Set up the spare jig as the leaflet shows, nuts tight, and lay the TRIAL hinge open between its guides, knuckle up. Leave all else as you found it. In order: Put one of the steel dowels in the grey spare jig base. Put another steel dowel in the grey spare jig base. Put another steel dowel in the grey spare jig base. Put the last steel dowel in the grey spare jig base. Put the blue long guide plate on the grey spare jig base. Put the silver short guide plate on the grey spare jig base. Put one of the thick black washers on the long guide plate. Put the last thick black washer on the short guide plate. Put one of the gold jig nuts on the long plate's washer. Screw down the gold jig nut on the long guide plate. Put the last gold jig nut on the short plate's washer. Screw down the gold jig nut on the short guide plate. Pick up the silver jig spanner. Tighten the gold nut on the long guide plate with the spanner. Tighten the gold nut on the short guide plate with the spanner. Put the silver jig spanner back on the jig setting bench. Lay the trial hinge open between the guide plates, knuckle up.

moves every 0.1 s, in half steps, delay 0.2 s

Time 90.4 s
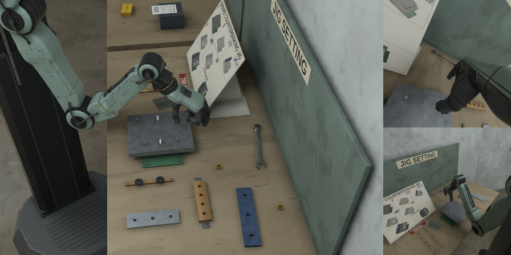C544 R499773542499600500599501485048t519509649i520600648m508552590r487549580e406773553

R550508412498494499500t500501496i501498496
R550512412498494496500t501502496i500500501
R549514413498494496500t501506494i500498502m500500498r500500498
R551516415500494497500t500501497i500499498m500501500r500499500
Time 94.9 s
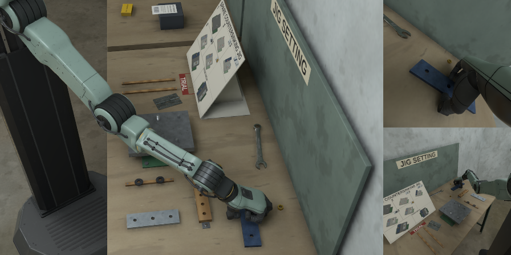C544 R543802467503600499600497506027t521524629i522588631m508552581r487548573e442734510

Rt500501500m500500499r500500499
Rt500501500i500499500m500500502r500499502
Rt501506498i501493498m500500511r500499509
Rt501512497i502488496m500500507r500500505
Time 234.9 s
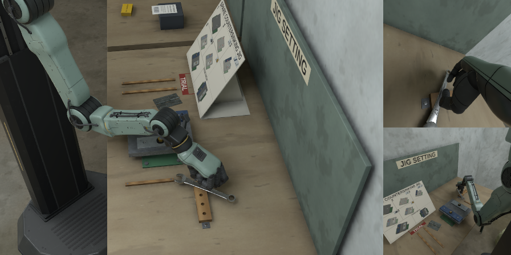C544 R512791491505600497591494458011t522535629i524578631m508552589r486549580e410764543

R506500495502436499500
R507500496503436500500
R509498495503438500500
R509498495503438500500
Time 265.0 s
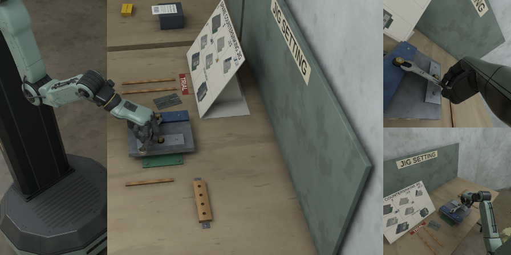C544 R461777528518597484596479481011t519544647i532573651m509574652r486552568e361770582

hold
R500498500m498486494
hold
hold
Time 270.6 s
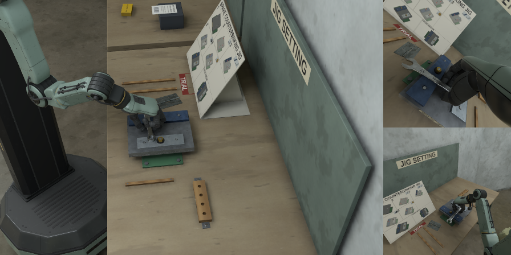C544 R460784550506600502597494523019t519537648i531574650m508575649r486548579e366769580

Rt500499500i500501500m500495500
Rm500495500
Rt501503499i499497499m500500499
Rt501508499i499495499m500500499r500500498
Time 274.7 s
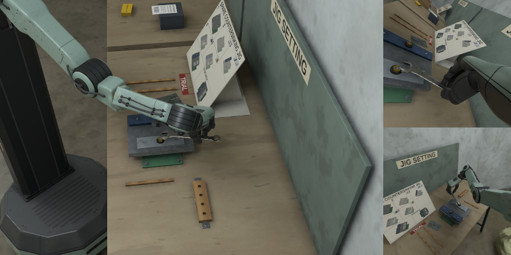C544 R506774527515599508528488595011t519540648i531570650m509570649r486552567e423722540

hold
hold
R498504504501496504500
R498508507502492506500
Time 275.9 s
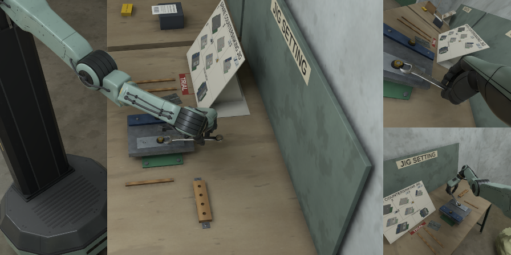C544 R508776527514599510522487597011t518540648i530571650m507570650r486552567e427715538

R494498500
R494510500501498502500
R496512501
hold
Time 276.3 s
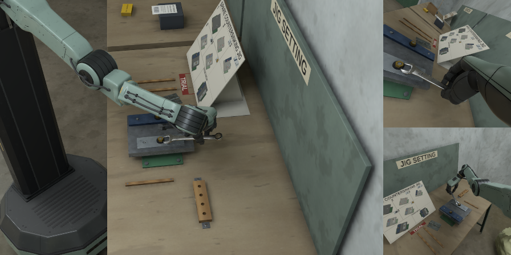C544 R507775527513599510520488597010t519540648i530571650m507569649r486552567e428713538

R493502501
Rt504519493i498487495
Rt501511496i499492498m500496498
hold
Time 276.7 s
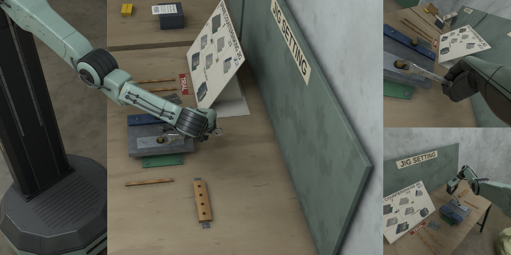C544 R507776527512599510520487597000t521554644i529564647m507561646r486552567e428713538

R503494500t501512495m500495498
R500486500t501513495i498491497m500494498
R497482500
R494484500
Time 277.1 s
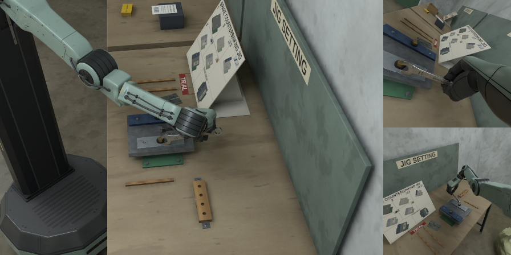C544 R507775527513599510520487597000t521555644i530563648m507561646r486552567e427714538

R493486501501504504500t501514494i498490496m500494497
R491488502501506507500
R488490502501508510500
R486490502502508512500
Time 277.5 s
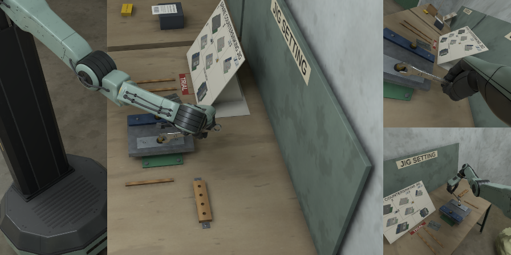C544 R505772527511599510522488597000t521554645i530563649m507560647r486552567e426716539

R484490503502508512500
R486490502501508510500
hold
hold
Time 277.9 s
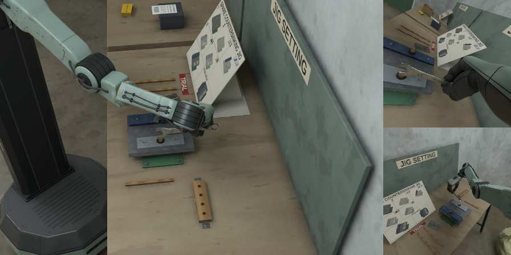C544 R503770528505599510528489595000t521554645i530563649m507560647r486552567e425718539

hold
R488498505501510504500
R476498509502520506500
R469500510502522506500
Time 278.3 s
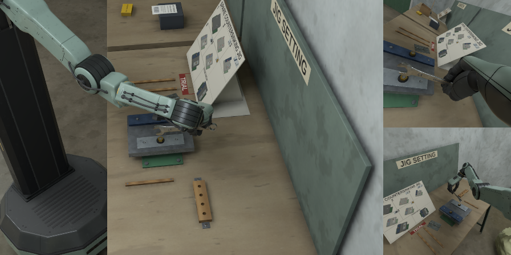C544 R501770528503599510531489594000t521554645i530563649m507560647r486552567e423721540

R469500510502522506500
R472500510502524506500
R475502511504524507500
R475502511504522507500
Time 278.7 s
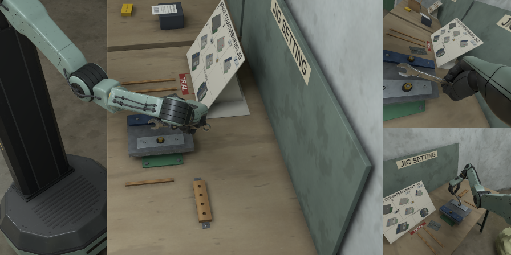C544 R495770530500599511548490587000t521554645i530563649m507560647r486552567e415734544

R472502510502522506500
R469502510502522506500
R468504511501524504500
R468506514501524504500
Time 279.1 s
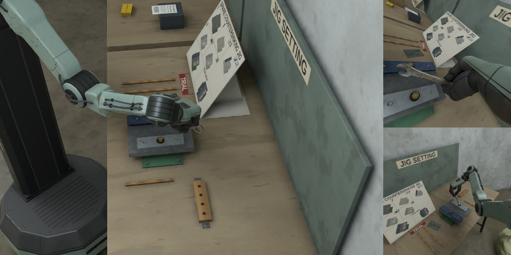C544 R490770532498599513561491579000t521554645i530563649m507560647r486552567e410741546

R467506517503522503500
R469506516501522502500
R468506514500524503500
R468508514501524504500
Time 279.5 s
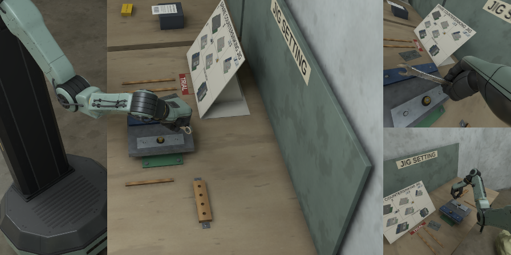C544 R482771535498599514575492566000t521554645i530563649m507560647r486552567e401749552

R469508516503524503500
R469508516501522502500
R469508516500522503500
R469508516501524504500
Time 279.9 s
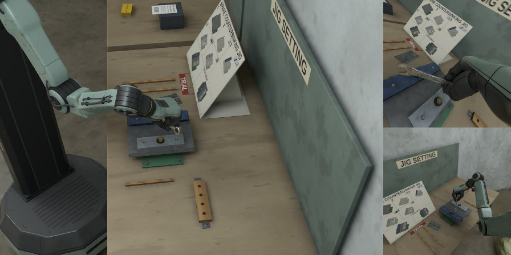C544 R474773539500599515587493549000t521554645i530563649m507560647r486552567e389758560

R467506517503524503500
R466506515501522502500
R469508516500522503500
R469508516500524503500
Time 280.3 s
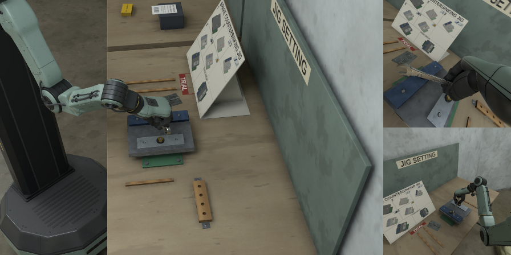C544 R467775543501599515595494532000t521554645i530563649m507560647r486552567e380764567

R470508514500524503500
R473510512501522504500
R478512511501518504500
R484514509496512508500
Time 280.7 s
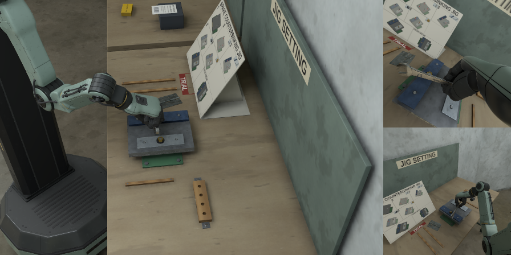C544 R461777546502599515599496514000t521554645i530563649m507560647r486552567e372767574

R488516505496508514500
R494516502494506515500
R497518500494504515500
R500516500494502518500
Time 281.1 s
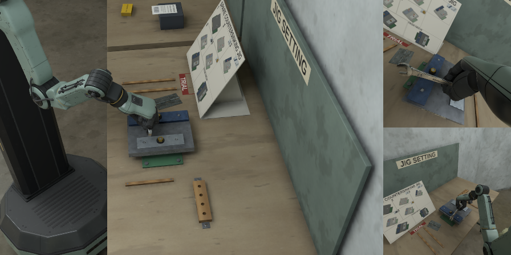C544 R457780547496599513600504504000t521554645i530563649m507560647r486552567e370768576

R502514499494500521500
R503512500495500522500
R504510502497500521500
R504506502497500513500
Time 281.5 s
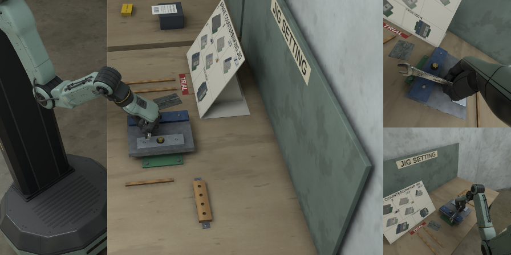C544 R456784547481598508598519503000t521555645i530563649m507560647r486552567e376767575

Rm500494497
hold
hold
Ri498490496
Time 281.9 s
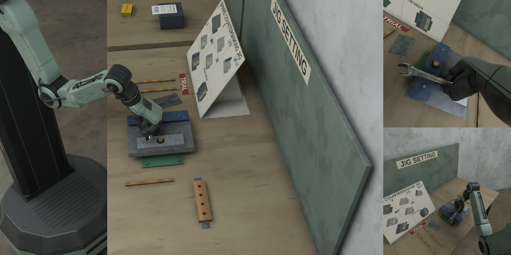C544 R457785547474596507596526502000t521555645i530562649m507560647r486552567e378766574

hold
Rt501507497i499495498m500497498
Rt500501500i500501500m500499500
R499498498t500499500m500501500
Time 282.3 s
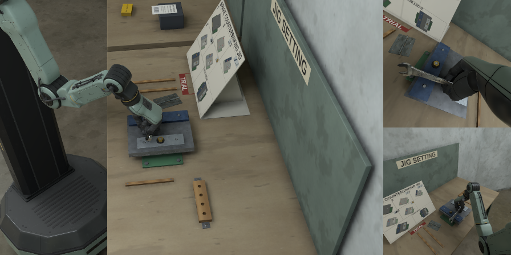C544 R456785547474596507596526502000t521554645i529562649m507560647r486552567e378766574

R500498500i500501500
R500498500i500499500
R500498500
R500496500t500498500i500502499m500503500
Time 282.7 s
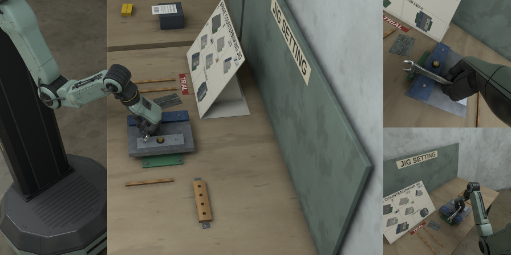C544 R456785547474596507596526502000t521552645i530565649m507561647r486552567e378766574

Ri499503499m500504500
Ri499504499
hold
Rm500501500
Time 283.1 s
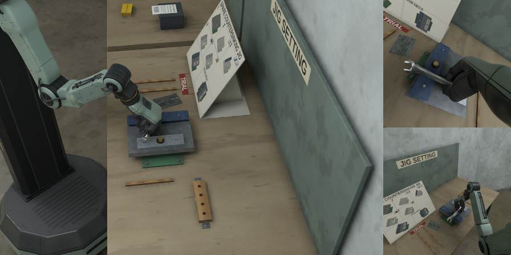C544 R456784547474596507596526502000t521551645i530568649m507564647r486552567e378766574

hold
Rt499495501i501503500m500505501r500498504
R500498500t499492502i501505501m500507502r500497507
Rt499489502i501507501m501508502r500497508
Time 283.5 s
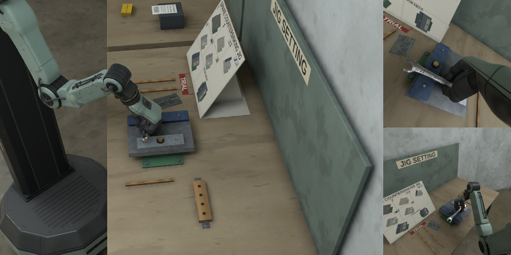C544 R456784547474596507596526502000t521550645i529570648m508566647r486552567e378766574

R500496500t499491502i501506501m501506502r500499507
Rt500492502i501506501m500505501r500500505
R500496500t500494501m500505501
Rt500495500i500501500r500500502
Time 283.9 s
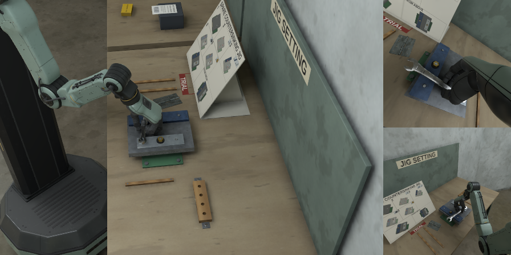C544 R456784547474596507596526502016t520540648i530577650m508574649r486548576e379766574

R500496500t500496500i500501500m500504500
R498492501499500493500t500497500
R496484501496498480500
R496480501497496474500
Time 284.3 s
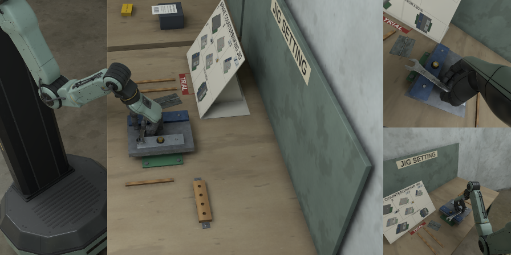C544 R456783547475596507597525502028t519533648i531580650m508580650r486548579e378766574

R500482503497492474500
R505488503496486477500
R507494502499478480500
R507496502499474483500
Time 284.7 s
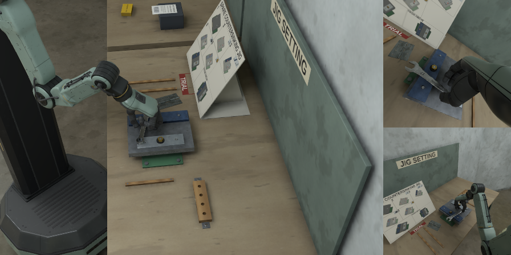C544 R457779547491599504599509505029t519532648i531581650m508581650r486548579e372768577

R508498504500474484500
R507498502500480487500
hold
hold
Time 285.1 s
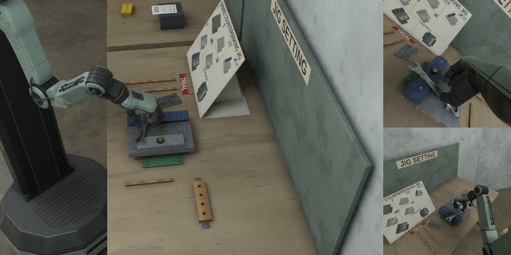C544 R459778548504600502597496523029t519532648i531581650m508581650r486548579e369768577

R500500500
hold
R497502500500508500500
R492506496500522500500
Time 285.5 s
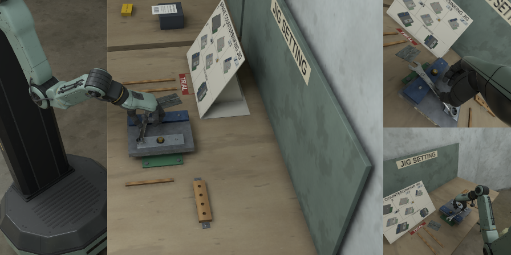C544 R460778548507600502596493527029t519532648i531581650m508581650r486548579e369768577

R489508496500530500500i500499500m500499500
R487508497500532500500
R489510496500530500500t500502500
R492514496500524500500t500501500
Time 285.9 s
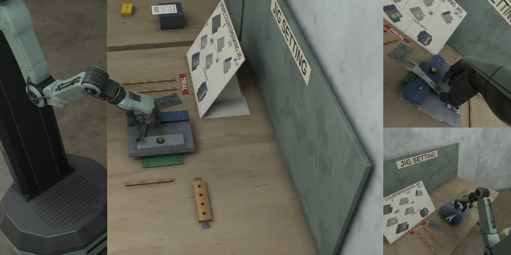C544 R457780547507600501600493507029t519532648i531580650m508580650r486548579e364769581

R495518497500516500500i500499500
R497520500t500504499i499497499m500498499r500500499
R498516501500502500500t500501500i500499500m500499500r500500501
Rt500502500i500499500m500499500r501500500
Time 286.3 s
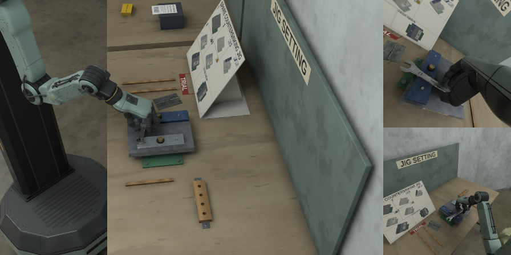C544 R456783546507600500600493494027t519533648i531579650m508580650r486548579e360770584

Rt501505499i500498499m500498499r500500497
Rt500500501i500499500m500499500r500500501
Rt500502500i500496500m500496500r500500501
Rt500502501i500498501m500497501
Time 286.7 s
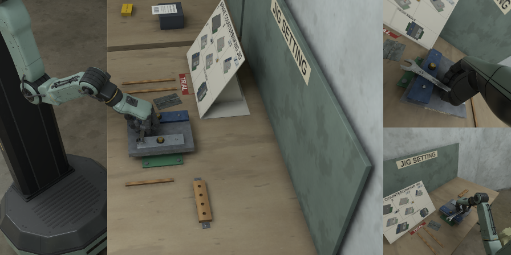C544 R456784546507600500600493494020t520537648i531577649m508577649r487548578e359770585

Rt500504500i500496500m500496500
Rt500504500i500495500m500496500
Rt500505500i500495500m500495500
Rt500499500i500501500
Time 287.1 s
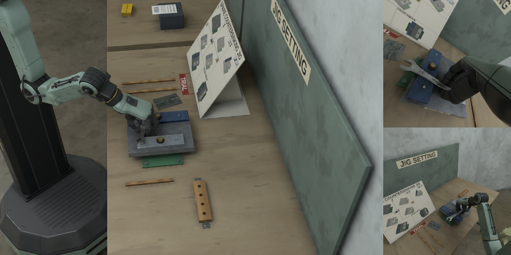C544 R456784546507600500600493494016t520539649i531574650m508574650r487548580e359770585

Rt500504499i499499499m500500499
R500502500t500508497i499497498m500499498r500500497
Rt501511497i499495499m500498499r500500496
Rt501509497i500496499m500497499
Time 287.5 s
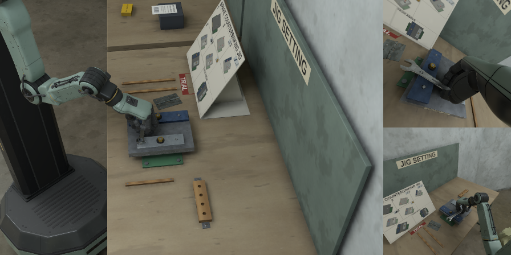C544 R456784546507600500600493494014t520539649i530573650m508573649r487548579e359770585

Rt501508498r500500496
hold
Rr500500497
Rr500501497
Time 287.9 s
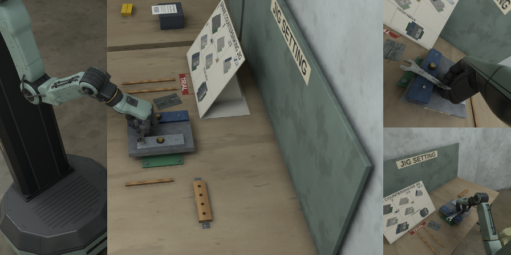C544 R456784546507600500600493494013t520540648i531572650m508573650r487548575e359770585

Rt501511497i499494498m500495498r500501497
Rt502519494i498490497m499492496r500501497
Rt503525491i498487496m499489495r500501498
Rm499489495r500501498
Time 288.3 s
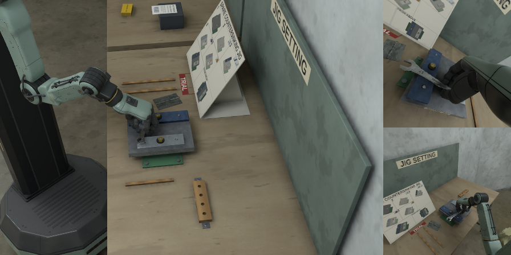C544 R456784546507600500600493494012t520541648i531572650m508572649r487550570e359770585

Rt503525490m499488495
Rr499501498
Rt503525491
R500496500
R500484500
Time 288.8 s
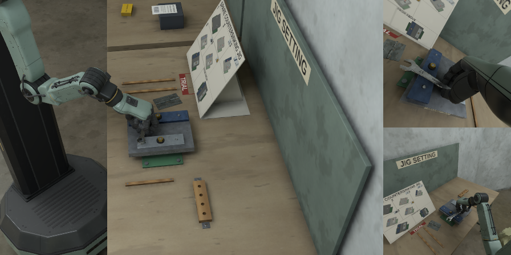C544 R456784546507600500600493494011t520542648i531572650m508572649r486551568e359770585

R500470500
R500464500
R504464499500498500500i497486495m500489495r500501500
R516470494499488498500t501515494i498487495m500494498
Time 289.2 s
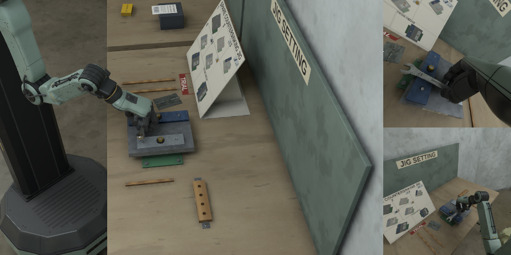C544 R456780546507600500600493494009t520543648i531572650m507570649r486551567e360770584

R529478488499478498500t501511495i499493497
R544488481499468498500t501512495i499493498
R552496478499462496500t501513494m500495498
R555498475499460496500
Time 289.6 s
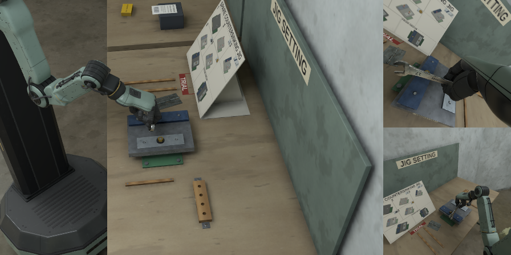C544 R461774545508600500600492506000t521556644i530563647m507563646r486552567e367769579

R555498475499460496500t502514494i498492497m500494498
R558498475499458496500
R559498474499460496500
R558498475499462496500m499494497
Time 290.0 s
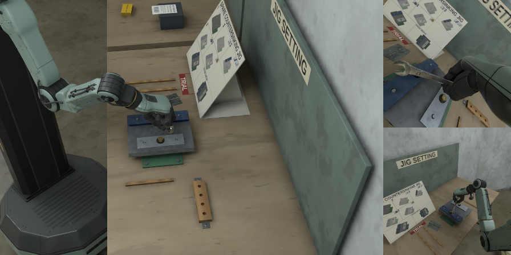C544 R475774539511599502591490541000t521556644i530564648m508563647r486552567e384762565

R556498476498462494500t501514494
R550496479498462494500
R546496480499460496500
R547498479497460497500
